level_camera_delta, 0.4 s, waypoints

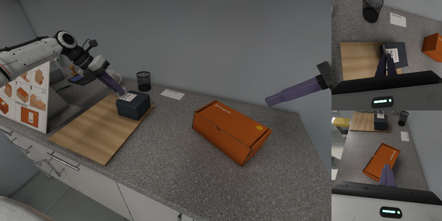R 322 244 361, -57 74 36, 54 1 84, 0. L -212 332 572, 52 83 19, 83 -44 -34, 6. Base. Head 25 38. Camera 445, 0 62 79, 100 0 0

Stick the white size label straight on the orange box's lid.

R500500500 L497500501500500500494 B500500500
